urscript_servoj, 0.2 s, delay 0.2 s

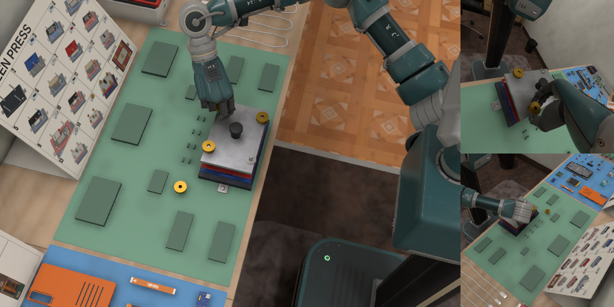R joints 116 38 -124 76 -30 86 77, 526 -151 89, -1 -1 -100, -62 79 -1, 21, tips 15 29 124, 24 66 126, 6 64 125, -10 43 56, -22 42 51. Torso joints 591. Base. Camera 351 498 1051, 11 -48 -87, -97 -26 2
servoj([2.0225, 0.6562, -2.1692, 1.3252, -0.5171, 1.5065, 1.3464])
rq_move(199)
set_thumb([0.015, 0.029, 0.124])
set_index([0.024, 0.066, 0.126])
set_middle([0.006, 0.064, 0.125])
set_ring([-0.010, 0.043, 0.056])
set_little([-0.022, 0.042, 0.051])
set_torso([0.591])
set_base([0.000, 0.000, 0.0000])

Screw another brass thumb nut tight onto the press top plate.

servoj([2.1794, 0.9094, -2.2423, 1.6989, -0.7241, 0.9234, 2.2122])
rq_move(239)
set_thumb([0.018, 0.041, 0.121])
set_index([0.023, 0.059, 0.124])
set_middle([0.006, 0.058, 0.123])
set_ring([-0.011, 0.042, 0.056])
set_little([-0.021, 0.041, 0.052])
